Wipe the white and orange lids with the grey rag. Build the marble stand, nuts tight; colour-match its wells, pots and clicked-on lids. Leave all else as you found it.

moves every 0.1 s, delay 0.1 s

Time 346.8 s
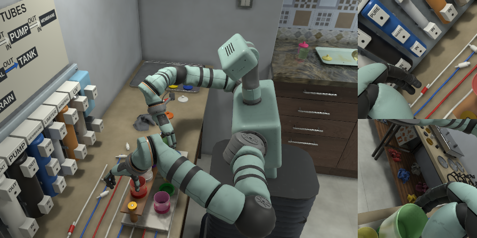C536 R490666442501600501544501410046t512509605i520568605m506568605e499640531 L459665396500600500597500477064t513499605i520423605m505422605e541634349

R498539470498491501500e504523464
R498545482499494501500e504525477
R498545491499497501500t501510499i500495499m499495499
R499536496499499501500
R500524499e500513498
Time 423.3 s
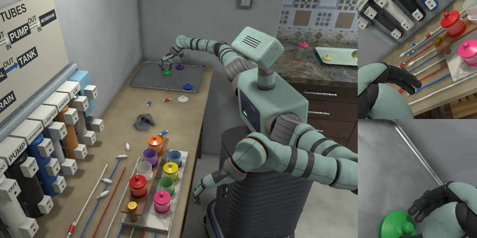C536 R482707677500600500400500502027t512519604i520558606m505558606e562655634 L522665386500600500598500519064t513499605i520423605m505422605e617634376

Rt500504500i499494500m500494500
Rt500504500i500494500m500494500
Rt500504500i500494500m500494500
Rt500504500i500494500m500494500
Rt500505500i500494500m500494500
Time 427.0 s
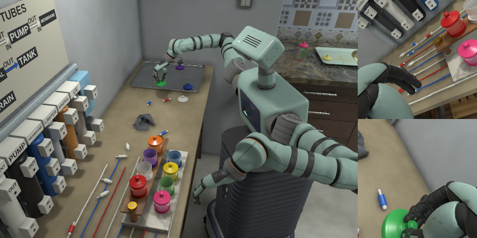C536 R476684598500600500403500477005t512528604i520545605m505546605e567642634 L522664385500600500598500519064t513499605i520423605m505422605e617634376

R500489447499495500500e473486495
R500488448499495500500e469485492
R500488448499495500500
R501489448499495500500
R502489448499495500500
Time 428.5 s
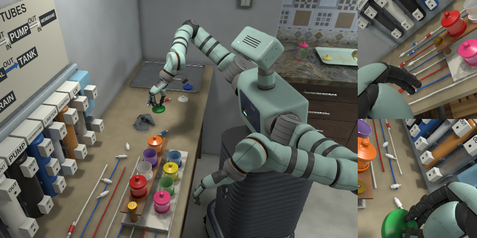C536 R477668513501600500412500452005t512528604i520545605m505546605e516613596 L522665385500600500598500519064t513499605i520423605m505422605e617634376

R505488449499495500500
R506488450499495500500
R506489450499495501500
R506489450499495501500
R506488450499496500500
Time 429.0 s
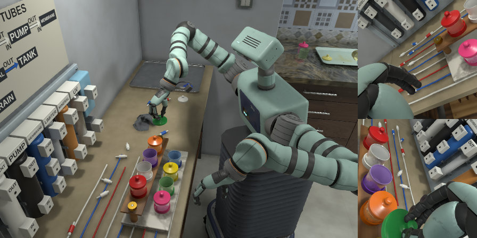C536 R481662480501600500418501443005t512528604i520545605m505546605e509607571 L522665385500600500598500519064t513499605i520423605m505422605e617634376

R507488450499496500500
R507488450499495501500
R507490450499495501500
R507494451499495501500
R507504453498495501500e506513455
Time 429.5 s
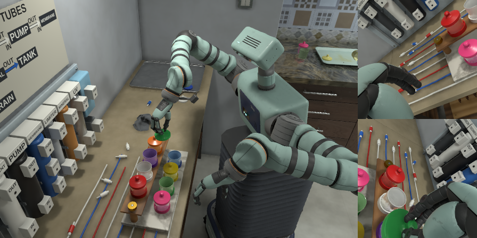C536 R485657452501600500423501437005t512528604i520545605m505546605e509608544 L522665385500600500598500519064t513499605i520423605m505422605e617634376

R507516456498496501500
R505529465499497501500
R503540475499497500500
R501546486
R500545494499499501500
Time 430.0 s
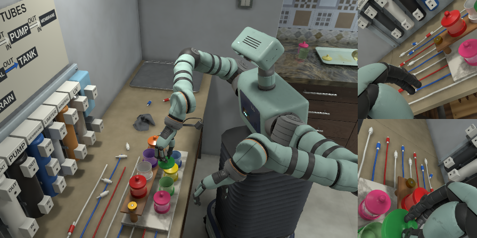C536 R488672431502600500427501431005t512528604i520545605m505546605e511619523 L522665385500600500598500519064t513499605i520423605m505422605e617634376

R501535498
R501523500
R500511502
R500502502
hold
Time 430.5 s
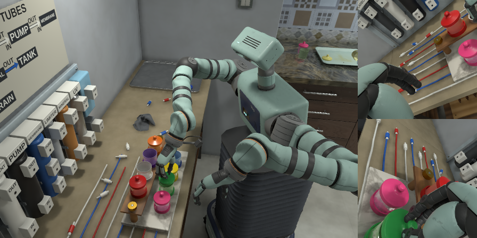C536 R488687429501600499428500431005t512528604i520545605m505546605e509627520 L522665385500600500598500519064t513499605i520423605m505422605e617634376

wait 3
R500498503e501498499
hold
hold
R501498502
hold
R501499501
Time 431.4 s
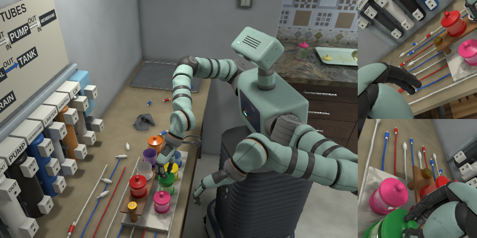C536 R488687430501600499428500431005t512528604i520545605m505546605e509626520 L522665385500600500598500519064t513499605i520423605m505422605e617634376

R502503501500500503500
R502507501499500505500
R502507501
R501505502500500501500
R500504502
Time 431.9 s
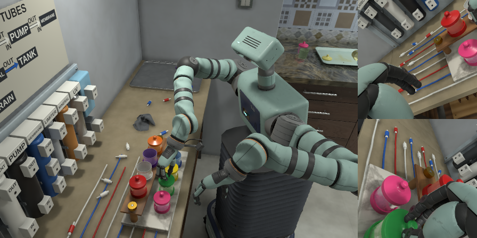C536 R488690430496600498428496431005t512528604i520545605m505546605e510626519 L522665385500600500598500519064t513499605i520423605m505422605e617634376

R501504501
R501504501t502514495m500492496
R501504502
R501505502
R501508501
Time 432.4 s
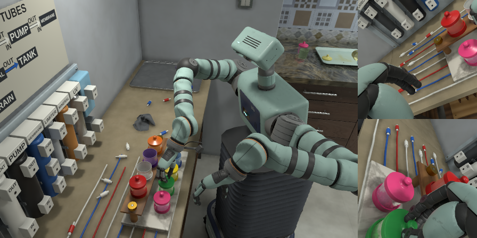C536 R488692430496600498428496431005t513528604i520545605m506546605e510627519 L522664385500600500598500519064t513499605i520423605m505422605e617634376

R501511501
R501513502
hold
R501512501
R501506501
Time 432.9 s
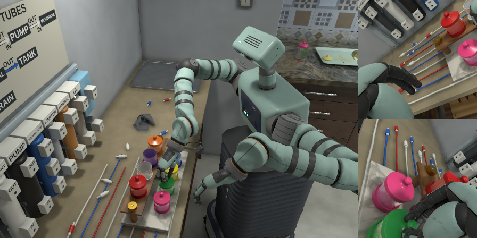C536 R488693430495600498428495431005t513528604i520545605m506546605e509628518 L523664385500600500598500519064t513499605i520423605m505422605e617634376

R501500502
R501499502
hold
R502499502
hold
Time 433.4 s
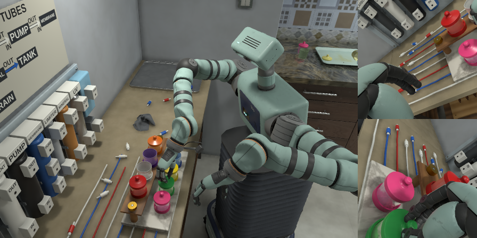C536 R488693430496600498428496431006t513527604i520545605m506546605e509628519 L522665385500600500598500519064t513499605i520423605m505422605e617634376

Rt501511497i498494498m499495498
Rt500504499i499498499m500498499
Rt500499500i500501500m500501500
Rt500499500i500501500
Rt500498500i500502500m500502500
Rt500498500i500502500m500503500
Rt500494500i500508500m500508500
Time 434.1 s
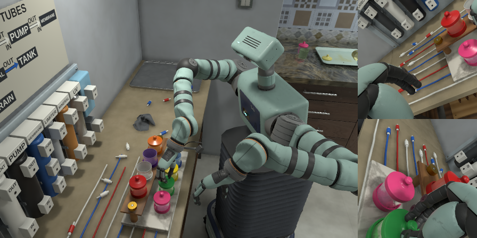C536 R488693430496600499428496431010t513525604i520548605m506547605e509628519 L522665385500600500598500519064t513499605i520423605m505422605e617634376

Rt500489500i500515500m500517500
Rt500487500i500516500m500521500
Rt500492500m500512500
Rt500497500m500504500
hold
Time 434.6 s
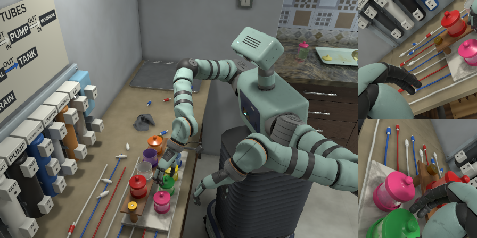C536 R488693430496600499428496431040t513513604i520565605m506567605e509628519 L522665385500600500598500519064t513499605i520423605m505422605e617634376

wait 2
R501496501
R501488501
R501479502
R501470503
R500464504
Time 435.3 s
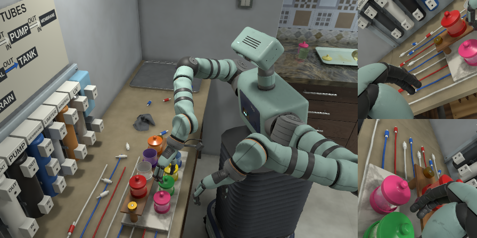C536 R488688430496600498428496431040t513513604i520565605m506566605e510626519 L522665385500600500598500519064t513499605i520423605m505422605e617634376

R500461508500501500500
R499461513e504480511
R497465523500502500500
R495471533500504500500
R494484543500505499500
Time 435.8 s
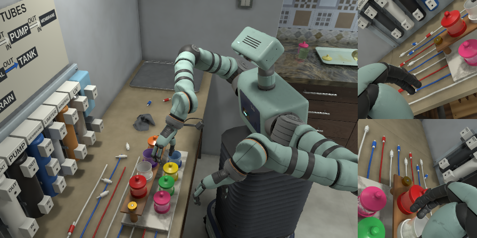C536 R487669436496600498426496432040t513513604i520565605m506566605e511615527 L522665385500600500598500519064t513499605i520423605m505422605e617634376

R492497551500505499500
R492504554500505500500
R493505554501506499500
R493505554501506499500
R494506554501506499500e501496543
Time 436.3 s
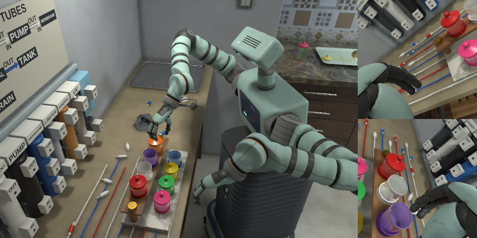C536 R482666462496600498420496440040t513513604i520565605m506566605e508608551 L522665385500600500598500519064t513499605i520423605m505422605e617634376

R494506554501506499500
R495506554500506500500
R495506555500506500500
R496506555501506499500
R497506555501506499500
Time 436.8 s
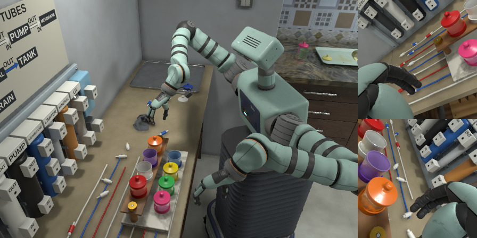C536 R479670491496600498414496449040t513513604i520565605m506566605e510608576 L522665385500600500598500519064t513499605i520423605m505422605e617634376

R497507554501506499500
R497507554501506499500
R498506555501506500500
R499506555501506500500e525515541
R500506554500506499500e528516539
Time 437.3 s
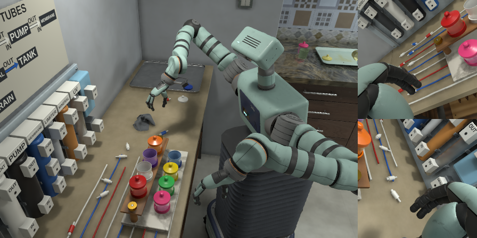C536 R477674520497600499409497459040t513513604i520565605m506566605e519615602 L522665385500600500598500519064t513499605i520423605m505422605e617634376

R500506554500507499500
R501507554501507500500
R501506554501506500500
R502506554501506499500
R503506554501506499500
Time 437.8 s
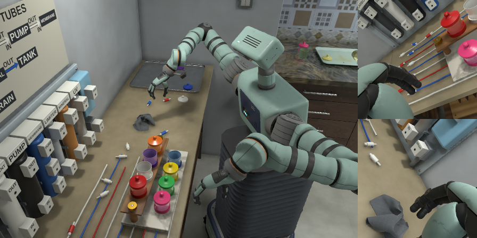C536 R477677550497600498405497470040t513513604i520565605m506566605e537627623 L522664385500600500598500519064t513499605i520423605m505422605e617634376

R503505553501506500500
R503505553500506500500e537524515
R504505553500506500500e535524511
R505505552501506500500e533522508
R506506552501506499500e530519505
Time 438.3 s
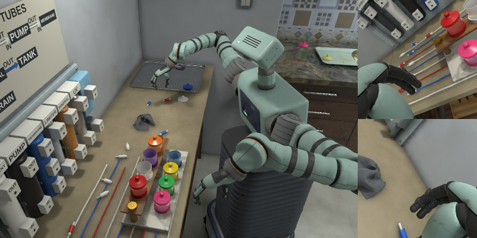C536 R478681580498600498402498481040t513513604i520565605m506566605e559640633 L522664385500600500598500519064t513499605i520423605m505422605e617634376

R507506552501507499500e529517503
R507505552501507500500e527514501
R508505552501506500500e522512499
R509505552500506500500e519507498
R509505552500506500500e518499498
